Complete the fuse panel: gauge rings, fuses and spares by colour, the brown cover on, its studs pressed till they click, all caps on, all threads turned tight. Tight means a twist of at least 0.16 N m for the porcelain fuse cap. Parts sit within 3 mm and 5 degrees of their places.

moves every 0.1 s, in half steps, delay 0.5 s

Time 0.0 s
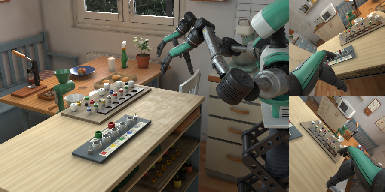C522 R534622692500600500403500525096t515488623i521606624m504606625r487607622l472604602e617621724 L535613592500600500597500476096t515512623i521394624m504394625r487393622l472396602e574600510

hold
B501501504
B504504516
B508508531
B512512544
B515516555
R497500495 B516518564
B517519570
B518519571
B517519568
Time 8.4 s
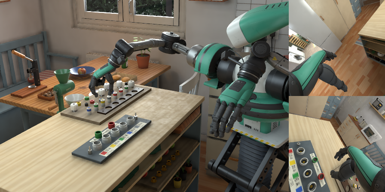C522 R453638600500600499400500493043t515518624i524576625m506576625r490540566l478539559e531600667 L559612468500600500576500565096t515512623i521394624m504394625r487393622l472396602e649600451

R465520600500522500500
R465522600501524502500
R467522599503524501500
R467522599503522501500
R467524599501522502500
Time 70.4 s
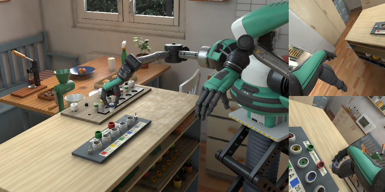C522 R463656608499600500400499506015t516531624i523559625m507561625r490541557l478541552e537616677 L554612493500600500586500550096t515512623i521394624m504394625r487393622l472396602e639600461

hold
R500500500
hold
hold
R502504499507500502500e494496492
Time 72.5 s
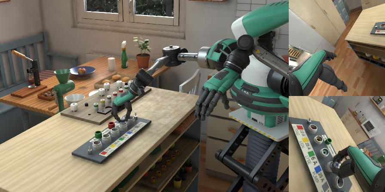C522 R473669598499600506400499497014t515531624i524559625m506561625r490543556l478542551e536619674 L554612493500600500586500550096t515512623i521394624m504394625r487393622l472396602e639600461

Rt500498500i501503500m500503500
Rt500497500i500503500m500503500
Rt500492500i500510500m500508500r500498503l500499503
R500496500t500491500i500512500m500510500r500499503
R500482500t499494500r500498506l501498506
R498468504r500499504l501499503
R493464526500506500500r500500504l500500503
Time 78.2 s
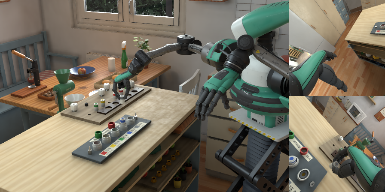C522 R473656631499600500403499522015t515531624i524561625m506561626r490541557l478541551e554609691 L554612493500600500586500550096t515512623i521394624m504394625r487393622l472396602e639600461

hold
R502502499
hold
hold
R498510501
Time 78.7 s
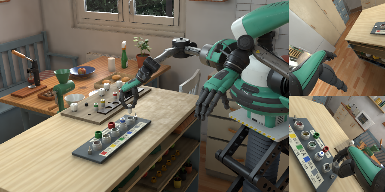C522 R482660613499600500400499508015t515531624i524560625m506561626r490543556l478542551e548612687 L554612493500600500586500550096t515512623i521394624m504394625r487393622l472396602e639600461

R498520501
R498524501
R500524500
R500520500
R500514500
R502510499
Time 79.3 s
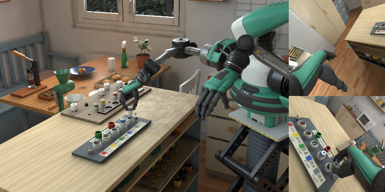C522 R482663613500600500400500507015t515531625i524560625m506561625r490543556l478542551e548613687 L554612493500600500586500550096t515512623i521394624m504394625r487393622l472396602e639600461

R502508499
hold
hold
hold
R500500500t500505499i499498499m500498499
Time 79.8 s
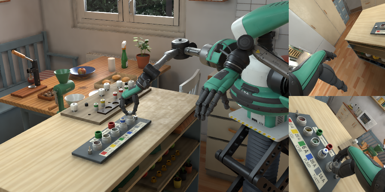C522 R481668613500600500400500507015t515531625i524560625m506561625r490543556l478542551e548613687 L554612493500600500586500550096t515512623i521394624m504394625r487393622l472396602e639600461

R500502500t500501500i500499500m500499500
Rt500499500i500501500m500501500
Rt500499500i500502500m500502500
Rt500498500i500503500m500503500
Rt500497500i500503500m500503500
Rt500493500i500508500m500508500r500498504l500500502
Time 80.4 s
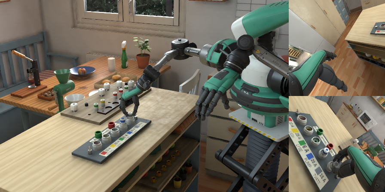C522 R482669613500600500400500507015t515531625i524561625m506561625r490543556l478542551e548614687 L554612493500600500586500550096t515512623i521394624m504394625r487393622l472396602e639600461

R500496500t500491500i500510500m500510500r500499503l500499503
R500480500r500498507l501497504
R499464506500502500500r500500504l501498505
R498462532500510500500r500500504l500500503
R495470565500516500500r500500502l500501503
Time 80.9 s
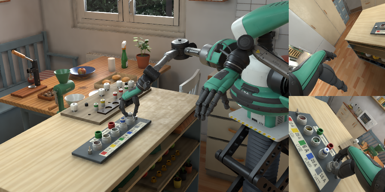C522 R482670613500600500400500507023t515527625i524565626m506565626r490543556l478542551e548614687 L554612493500600500586500550096t515512623i521394624m504394625r487393622l472396602e639600461

R492478590500520500500r500500502l501500502
R490484604500522500500l501500501e556478532
R491488609502522499500r500499501l501500501
R490492607500520500500r500499501l500500501
R490494607500520500500
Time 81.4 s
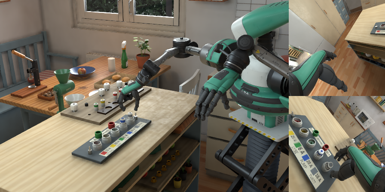C522 R481663618500600500401500512040t515519625i524574626m506574626r490541563l478540557e549612688 L554613493500600500586500550096t515512623i521394624m504394625r487393622l472396602e639600461

R491496609500522500500r500500501
R491498609502522499500e541490514
R491500609502520499500e533494510
R488500608501520502500e528492506
R490502607501522502500e521494504
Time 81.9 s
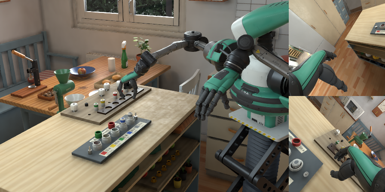C522 R479660646500600500405500531041t515519625i524574626m506574626r490540565l479539559e564605696 L554612493500600500586500550096t515512623i521394624m504394625r487393622l472396602e639600461

R491504609500522500500e518496504
R490504607500520500500e508494501
R491508609503520500500e503500500
R490510604503520500500
R492514590501522502500
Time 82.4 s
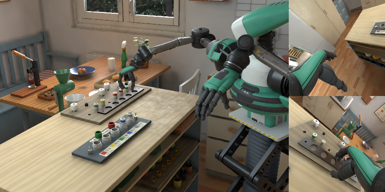C522 R476660676500600500413500549041t515519625i524574626m506574626r490541566l478539560e575602699 L554613493500600500586500550096t515512623i521394624m504394625r487393622l472396602e639600461

R494516573501522502500
R495516552501518502500
R496516531500512500500
R498510514500506500500
hold
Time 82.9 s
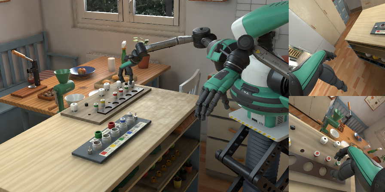C522 R473662705500600500424500565041t515519625i524574626m506574626r490541566l478539560e577601700 L554612493500600500586500550096t515512623i521394624m504394625r487393622l472396602e639600461

hold
hold
R500518500t500507500i500494500m500494500
R498538501
R498538501502500499500t500507500i500494500m500494500
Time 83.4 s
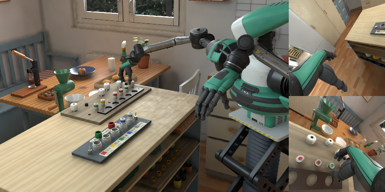C522 R472666715500600499433500574041t515519625i524574626m506575626r490541566l478539560e574602699 L554612493500600500586500550096t515512623i521394624m504394625r487393622l472396602e639600461

R500528500t500506500i500494500m500494500
R500514500t500506500i500494500m500494500
Rt500506500i500494500m500494500
Rt500506500i500494500m500494500
Rt500502499i500498499m500494499
Rt500506498i499497499m500498499
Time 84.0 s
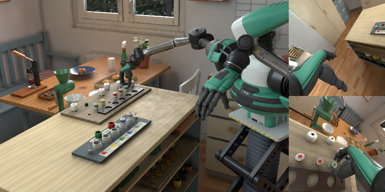C522 R472672715500600500433500574027t515526625i524567626m506568626r490541566l478539560e572603698 L554612493500600500586500550096t515512623i521394624m504394625r487393622l472396602e639600461

Rt501512496i499496498m500497497r500500498l501500498
Rm500498498r500500497
R502488499m500496498r500500497l501500497
R500474497t501509498r500500497e510502503
R500460487500494500500i499495499r500500497l501500498e511504504
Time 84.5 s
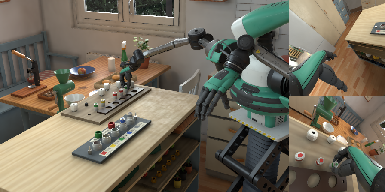C522 R472674715500600500433500574016t515530626i524561626m506561626r490541566l478539560e572603698 L554612493500600500586500550096t515512623i521394624m504394625r487393622l472396602e639600461

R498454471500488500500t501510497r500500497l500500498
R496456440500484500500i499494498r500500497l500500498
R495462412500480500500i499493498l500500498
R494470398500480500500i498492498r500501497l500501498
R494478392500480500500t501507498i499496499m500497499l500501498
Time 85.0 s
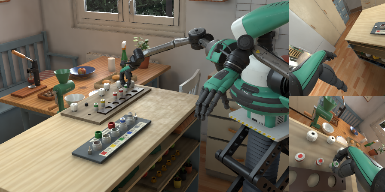C522 R472671715500600500433500574015t515532624i524562625m506562625r490540563l479539557e572603699 L554612493500600500586500550096t515512623i521394624m504394625r487393622l472396602e639600461

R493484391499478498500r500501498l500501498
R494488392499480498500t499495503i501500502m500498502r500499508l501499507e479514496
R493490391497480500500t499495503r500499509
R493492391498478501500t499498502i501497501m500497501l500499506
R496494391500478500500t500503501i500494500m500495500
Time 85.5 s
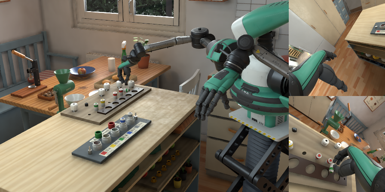C522 R471660697500600501422499563002t516541622i523556624m506558624r490540559l479540553e574602699 L554612493500600500586500550096t515512623i521394624m504394625r487393622l472396602e639600461

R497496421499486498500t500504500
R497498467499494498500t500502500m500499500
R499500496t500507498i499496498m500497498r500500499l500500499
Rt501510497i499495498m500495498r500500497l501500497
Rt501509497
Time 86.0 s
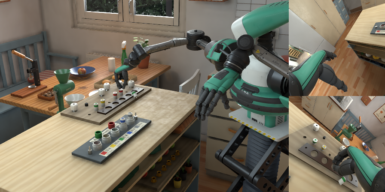C522 R469657667499600500411499546002t515538624i524555626m506555626r490540566l479539559e567604697 L554612493500600500586500550096t515512623i521394624m504394625r487393622l472396602e639600461

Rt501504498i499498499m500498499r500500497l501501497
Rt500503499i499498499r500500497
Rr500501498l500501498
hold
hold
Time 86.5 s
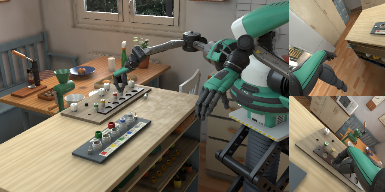C522 R469656657500600500408500540000t515543624i524550625m506551625r490540564l479539558e563606695 L554612493500600500586500550096t515512623i521394624m504394625r487393622l472396602e639600461

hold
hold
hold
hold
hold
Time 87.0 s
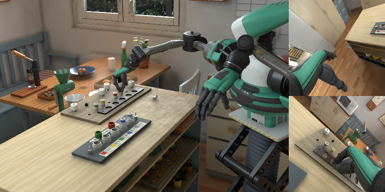C522 R469656657500600500408500540000t515542624i524550625m506551625r490541561l479540555e563606695 L554612493500600500586500550096t515512623i521394624m504394625r487393622l472396602e639600461

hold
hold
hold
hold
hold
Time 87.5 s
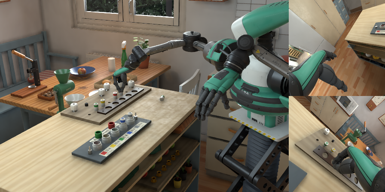C522 R469656657500600500408500540000t515542624i524551625m506551625r490541561l479540555e563606695 L554612493500600500586500550096t515512623i521394624m504394625r487393622l472396602e639600461

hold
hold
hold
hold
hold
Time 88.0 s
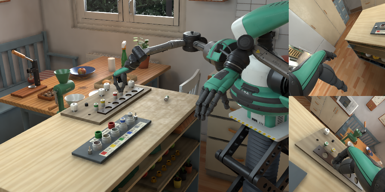C522 R469656657500600500408500540000t515542624i524551625m506551625r490541561l479540555e563606696 L554612493500600500586500550096t515512623i521394624m504394625r487393622l472396602e639600461

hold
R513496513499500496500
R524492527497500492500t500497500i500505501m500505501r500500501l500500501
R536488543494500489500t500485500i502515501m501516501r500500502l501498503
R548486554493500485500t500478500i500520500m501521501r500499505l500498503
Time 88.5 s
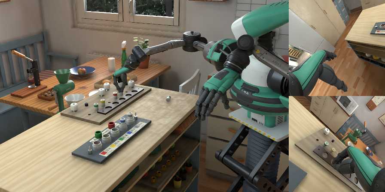C522 R469656657500600500408500540000t515542624i524551625m506551625r490541561l479540555e563606695 L554612493500600500586500550096t515512623i521394624m504394625r487393622l472396602e639600461

R556484565492500481500i500518500m500518500l500499503
R562484573491500479500i499511499e558488513
R565482576491500479500e559490510
R565482576491500479500l500500501e553492506
R564484575490500477500t500499500e547494504
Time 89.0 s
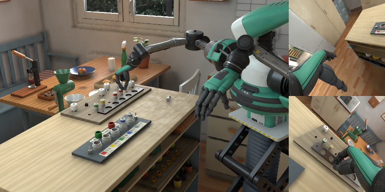C522 R474655662505600498409506540004t515538624i524556626m507557626r490541562l479540556e568604697 L553613493500600500586500550096t515512623i521394624m504394625r487393622l472396602e639600461

R564484575490500477500e542492502
R564482575491500479500e534496501
R561484571491500479500
R553486560494500482500
R541488549496500485500
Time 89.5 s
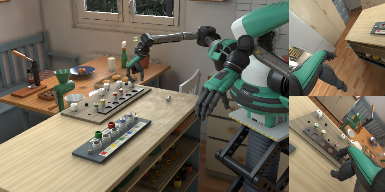C522 R491651682523597490411525539040t515520624i524574625m507575626r490540566l479539559e584600701 L554613493500600500586500550096t515512623i521394624m504394625r487393622l472396602e639600461

R529492533497500490500
R519496521497500492500
R509498511
hold
hold
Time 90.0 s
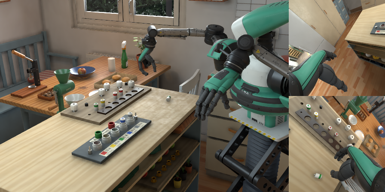C522 R509646700541590482418545536041t515519624i524574625m507575626r490540566l478539559e594598701 L554612493500600500586500550096t515512623i521394624m504394625r487393622l472396602e639600461

hold
R499500498
R495500494 B499499498
R491500489 B498498496
R488500484500498500500 B497498494
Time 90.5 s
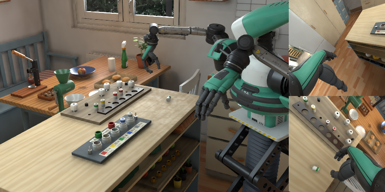C522 R513645706546587480420550534041t515519624i524574625m507575626r490540566l478539559e595598701 L554612493500600500586500550096t515512623i521394624m504394625r487393622l472396602e639600461

R483500478500496500500 B497497492
R480498472500496500500 B496496490
R476500468500496500500 B495496488
R472500463500494500500e473508502 B494495486
R470498458500494500500e467512501 B493494484
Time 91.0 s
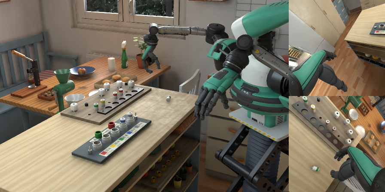C522 R513645706546587480421550535041t515519624i524574625m507575626r490540566l479539559e595597701 L553613494500600500587500550096t515512623i521394624m504394625r487393622l472396602e638600461

R465500453500494500500 B493494483
R463502450500492500500 B492494482
R460500444500492500500 B491493481
R459500442500492500500 B491492479
R457500441499492501500 B491492478
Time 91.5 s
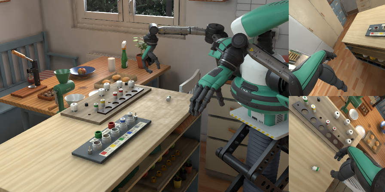C522 R513645705546587480421550535041t515519624i524574625m507575626r490540566l479539559e595598706 L550612501500600500589500546096t515512623i521394624m504394625r487393622l472396602e634600464

R455502441499490501500 B490492477
R455500437500490500500 B490491477
R454498435500492500500 B490491477
R453500436500490500500 B490492476
R453500435500490500500 B490492476
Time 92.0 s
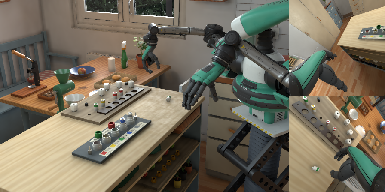C522 R513645705546586480421550535041t515519624i524574625m507575626r490540566l479539559e594600714 L546612512500600500592500539096t515512623i521394624m504394625r487393622l472396602e628600469

R454500433499490502500 B490491476
R455500435499492502500 B489491477
R455500440500492500500 B490492477
R457498440500492500500 B491492478
R457500440500492500500 B491492479
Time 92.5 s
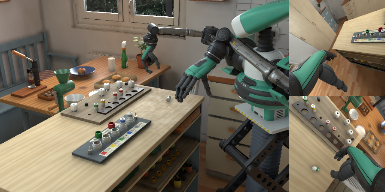C522 R513645706546586480421550535041t515519624i524574625m507575626r490540566l479539559e593604721 L543612527500600500595500530096t515512623i521394624m504394625r487393622l472396602e620600476

R458500444500492500500 B491492480
R464500449500492500500 B492493481
R467500452499492502500 B492494482
R468500456499494502500 B493494484
R473498460502494501500 B494494486
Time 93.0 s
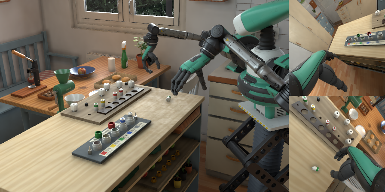C522 R513645705546586480421550535041t515519624i524574625m507575626r490540566l479539559e590612727 L540612543500600500598500521096t515512623i521394624m504394625r487393622l472396602e612600486

R474500466502494501500e471502483 B494495487
R478500471500496500500e474498485 B495496489
R484498475 B496497491
R486500481500498500500 B497498493
R489500487 B498498495
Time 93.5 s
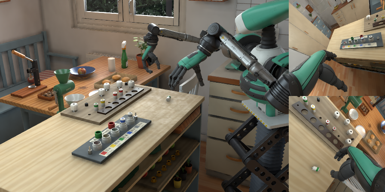C522 R513645706546587480421550535041t515519624i524574625m507575626r490540566l479539559e589616729 L540612553500600500599500515096t515512623i521394624m504394625r487393622l472396602e608600491

R495498493500498500500
R499500497
hold
hold
hold
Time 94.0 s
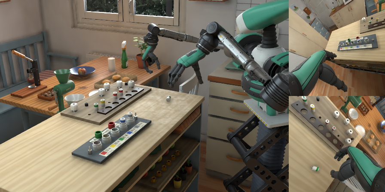C522 R513645706546587480421550535041t515519624i524574625m507575626r490540566l479539559e589616729 L540612558500600500599500512096t515512623i521394624m504394625r487393622l472396602e605600495

hold
hold
Ri500501500
Rt500494501i499507502m499492496
Rt500484502i496518502m498478482
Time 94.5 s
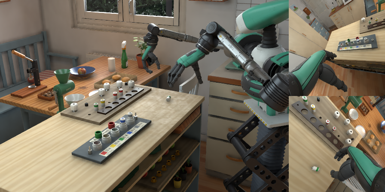C522 R513645706546586480421550535041t515519624i524574625m507575626r490540566l479539559e589616729 L540612559500600500599500512096t515512623i521394624m504394625r487393622l472396602e605600495

Rt500475500i495525499m499470462
Rt500476498i494522497m500481462
Rt500484497i495513497m501493471
hold
Rm501499494
Rm500499497
R503500499499500502500t500504501i499496501
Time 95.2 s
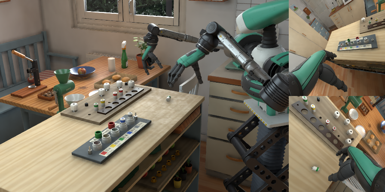C522 R513645706546586480421550535058t515499626i520597626m505546596r490540566l479539559e589616729 L540612559500600500599500512096t515512623i521394624m504394625r487393622l472396602e605600495

R508504498493500508500t500510501i499491501m500500499
R515510497488502514500t500513501i500488501
R522516496482502520500t500513500i500492499
R529516493479502523500t500512500
R537518490478502524500t500513500i500494499
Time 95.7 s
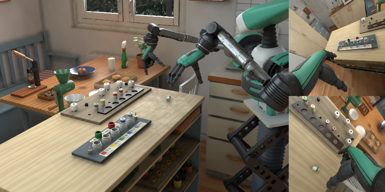C522 R513645706546587480421550535070t515489623i515603625m506543575r490540566l479539559e589616729 L540612559500600500599500512096t515512623i521394624m504394625r487393622l472396602e605600495

R538518489479502525500t500513500i500489500
R539518487479502525500t500510500i500487500
R539520487478502524500t500503500i500494500
R540522490479504523500t500501500i500495500
R537524490480504524500t500502500
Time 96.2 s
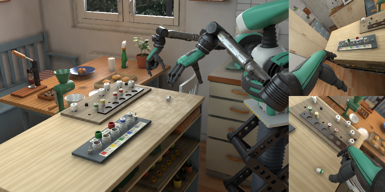C522 R518649704531589467414541529045t515507624i515589625m506544574r490540566l479539559e602615736 L540612559500600500599500512096t515512623i521394624m504394625r487393622l472396602e605600495

R535528490479504525500t500501500i500496500
R532532492479504525500i500499500
R526534494479502525500t500502500i500497500
R521538495481502526500t500501500i500501500
R514540499481504526500i500501500
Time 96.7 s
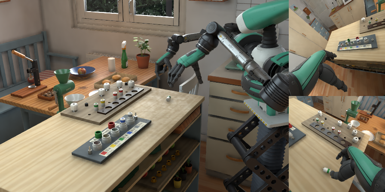C522 R528655700510586451407525525028t515517624i515576625m506544574r490540566l479539559e626604741 L540612559500600500599500512096t515512623i521394624m504394625r487393622l472396602e605600495

R509540500484504521500i500501500
R505534503492504511500
R502526501497502505500e508526502
R501516498e502522501
R501508498e500514500
